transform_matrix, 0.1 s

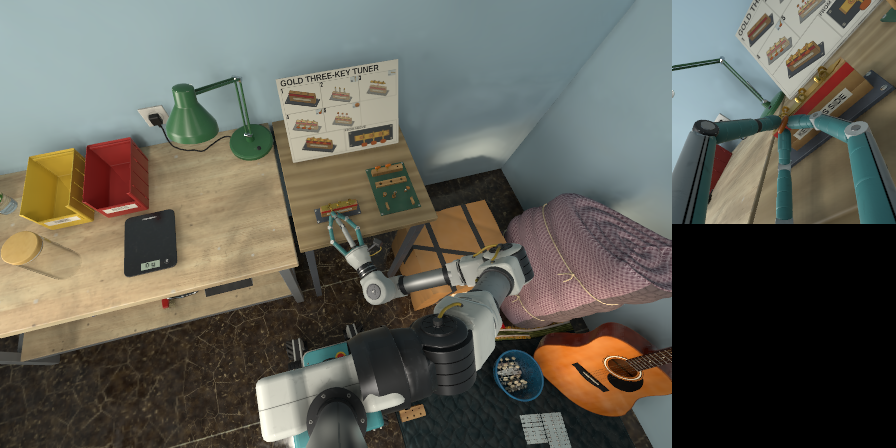R 507 -131 54, 97 24 -3, 0 -14 -99, 6, tips 0 -10 199, 8 5 199, -7 5 199. Base. Camera 39 -24 1051, 40 -10 -91, -24 -97 0
matrix: 0.240 0.001 0.971 0.507 -0.961 -0.138 0.238 -0.131 0.134 -0.990 -0.032 0.054; gripper: 0.006; thumb: 0.000 -0.010 0.199; index: 0.008 0.005 0.199; middle: -0.007 0.005 0.199
base: 0.000 0.000 0.000

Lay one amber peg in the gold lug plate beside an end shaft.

matrix: 0.206 0.001 0.979 0.504 -0.972 -0.116 0.205 -0.130 0.113 -0.993 -0.023 0.054; gripper: 0.000; thumb: 0.000 -0.005 0.198; index: 0.007 0.001 0.199; middle: -0.005 0.000 0.197
